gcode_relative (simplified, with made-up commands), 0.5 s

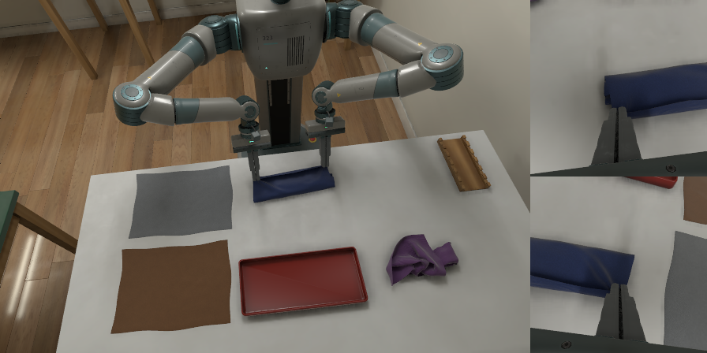R 519 -159 904, 47 0 -88, 8 -100 4, 2. L 496 98 904, 47 -1 -88, 8 -100 5, 2. Base. Camera 1136 -133 1934, -51 1 -86, 11 99 -6

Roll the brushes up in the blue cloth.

T1 G91 G1 X0.0 Y0.0 Z0.0 A0.0 B0.0 C0.0 S0.0
T2 G91 G1 X0.0 Y0.0 Z0.0 A0.0 B0.0 C0.0 S0.0
